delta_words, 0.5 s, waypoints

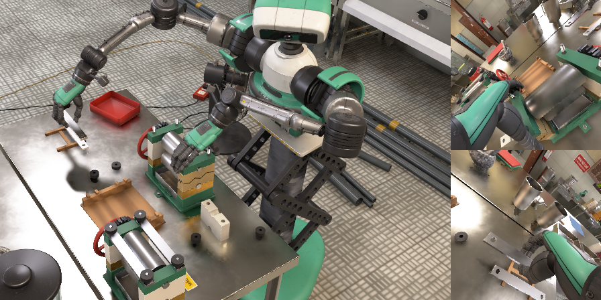R -418 1069 1450, 0 100 0, -81 0 -59, 18, tips 14 30 124, 24 63 125, 6 63 125, -10 42 56, -22 42 51. L -11 1027 1240, 0 100 0, 87 0 49, 96, tips 15 22 118, 21 -115 119, 4 -116 120, -12 -116 116, -28 -114 96. Base. Camera 1183, 5 62 78, 100 -7 0

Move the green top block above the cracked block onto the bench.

R left 59 down 69 away 33 tipaway 0 close 15t503526490i498487496m500488495r500499501l500500500 L right 0t500501500i500500500m500501500r500500500l500500499 B500500500
